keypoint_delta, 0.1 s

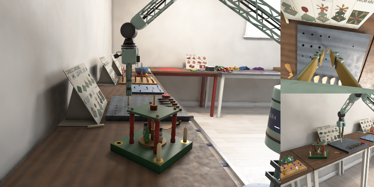R -60 261 1188, 1 100 -1, -5 1 100, 28. Camera 381, 1 22 97, 100 -3 0

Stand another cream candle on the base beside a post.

R501525500498500502498500502
